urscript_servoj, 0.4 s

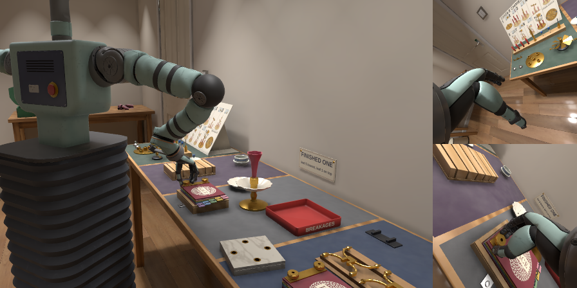R joints 2 82 -68 138 142 81 -91, 206 -339 867, 0 -1 -100, 94 -35 0, 29, tips 13 18 104, 17 60 105, 3 59 105. L joints -21 96 19 124 89 -61 54, 377 413 1106, 0 0 -100, -100 0 0, 81, tips 13 10 103, 18 -89 104, 3 -90 105. Torso joints 359. Base. Camera -794 -1026 1289, 85 48 -23, 49 -87 0
servoj([0.0379, 1.4394, -1.1913, 2.4122, 2.4869, 1.4097, -1.5819]) # right
rq_move(164) # right
set_thumb([0.013, 0.018, 0.104]) # right
set_index([0.017, 0.060, 0.105]) # right
set_middle([0.003, 0.059, 0.105]) # right
servoj([-0.3700, 1.6699, 0.3257, 2.1611, 1.5448, -1.0727, 0.9512]) # left
rq_move(0) # left
set_thumb([0.013, 0.010, 0.103]) # left
set_index([0.018, -0.089, 0.104]) # left
set_middle([0.003, -0.090, 0.105]) # left
set_torso([0.359])
set_base([0.000, 0.000, 0.0000])

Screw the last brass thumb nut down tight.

servoj([0.1119, 1.6512, -1.2588, 2.2620, 2.4594, 0.4442, -1.5778]) # right
set_middle([0.003, 0.060, 0.105]) # right
set_base([0.000, 0.000, -0.0001])
